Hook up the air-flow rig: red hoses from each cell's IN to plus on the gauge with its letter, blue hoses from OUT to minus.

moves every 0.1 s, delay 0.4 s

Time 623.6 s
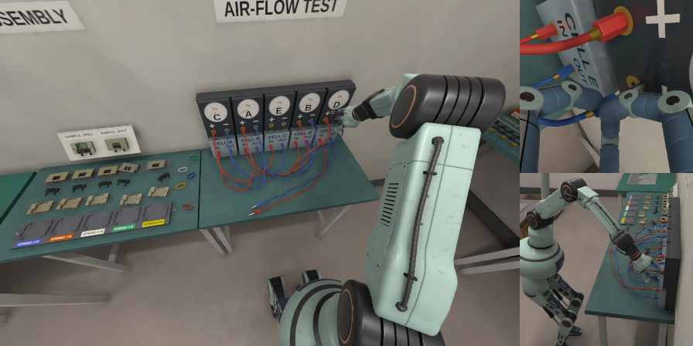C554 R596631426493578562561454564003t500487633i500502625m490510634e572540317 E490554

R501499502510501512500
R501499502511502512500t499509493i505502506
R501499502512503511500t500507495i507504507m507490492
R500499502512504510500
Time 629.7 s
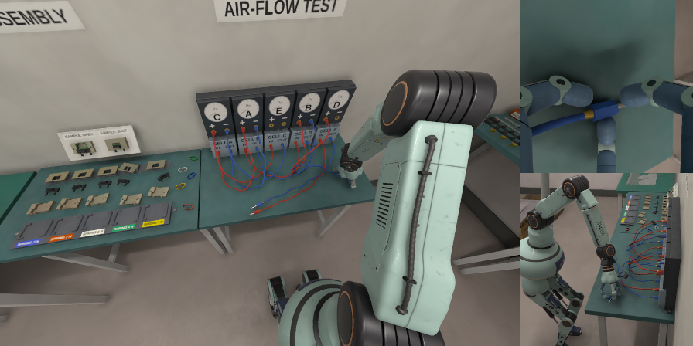C554 R607668375538588528585478453027t500478633i519511633m481511633e567538316 E490554

R489489506506500491500
R493493503504500494500
hold
hold
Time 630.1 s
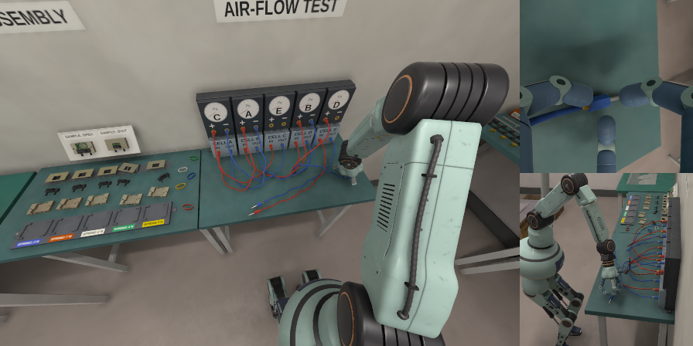C554 R605662375543585530584475452027t500478633i518511633m481511633e564535314 E490554

hold
hold
R501500500501502500500
R501500500501505499500
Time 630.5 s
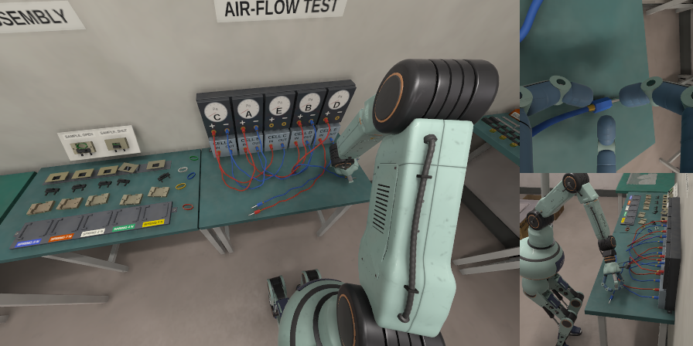C554 R602659377550579535582471450027t500478633i518511633m481511633e560534313 E490554

R501501500500509498500
R500501500500512498500
R500500501501514499500
R500500501501516499500
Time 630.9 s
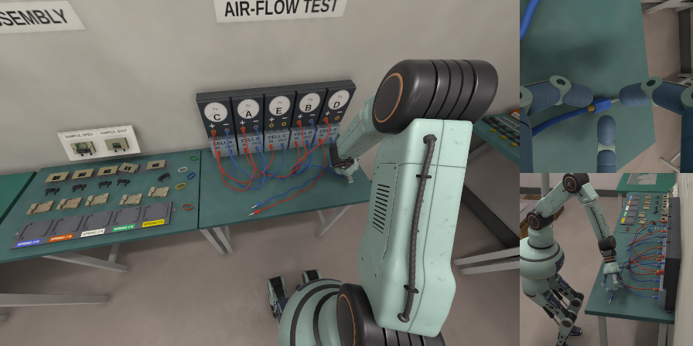C554 R602659377551579535580471448027t500478633i518511633m481511633e560534314 E490554

R500500500500516500500
R500500500500515501500
R500500500500514501500
R500500500500511501500
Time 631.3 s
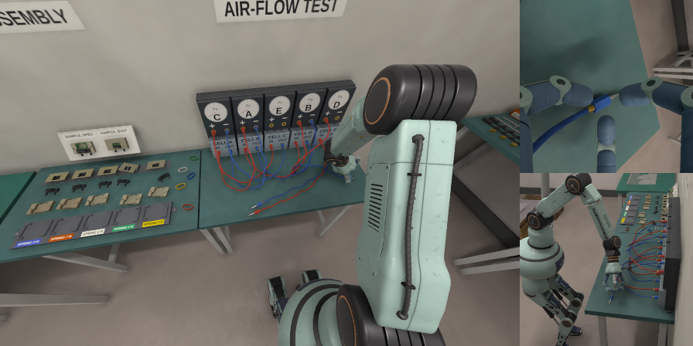C554 R603659377558578525569470434027t500478633i518511633m481511633e558536316 E490554

R500500501500508501500
R501500501500506501500
hold
hold
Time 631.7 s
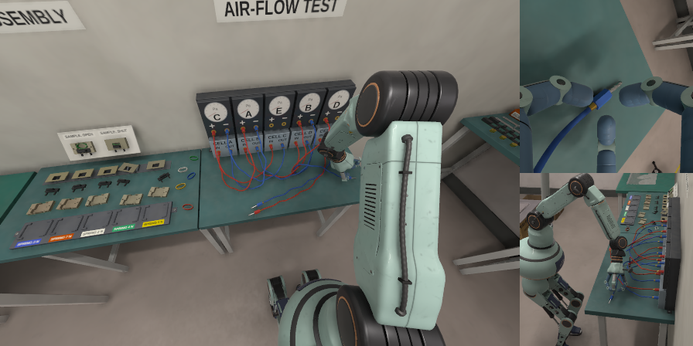C554 R603659377561578512553471420027t500478633i518511633m481511633e557539318 E490554

hold
R504504496499501502500t500502499i498499499m502499499
R508508492499503505500t500504498i495497497m505497497
R509511491500504508500t500501499i498499499m502499499
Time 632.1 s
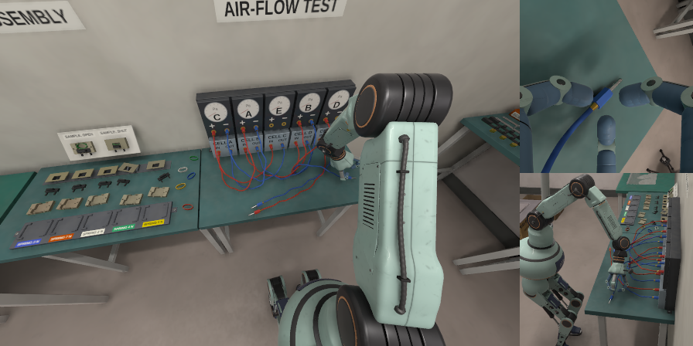C554 R603659377561579508548472417027t500478633i518511633m481511633e557541319 E490554

R508513492501504509500t500502499i496498498m504498498
R506514494500502507500t500499501i500500501m500500501
R503514497499501504500t500502499i498499499m503498499
R500512500t500500501i502501502m498501502
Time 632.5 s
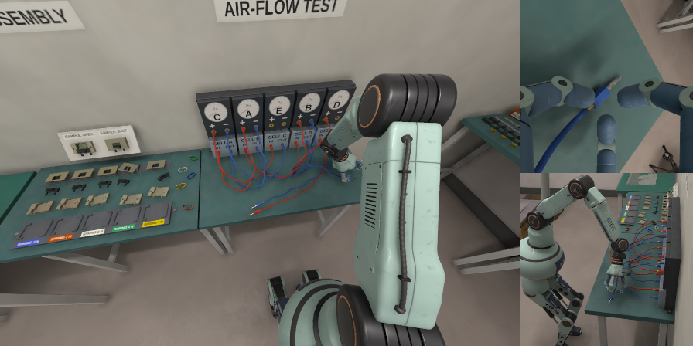C554 R605661375557582506547473416022t500481632i516509631m484510631e559541319 E490554

R500510500499500500500
R500505500
hold
Rt500505500i496498500m504497500
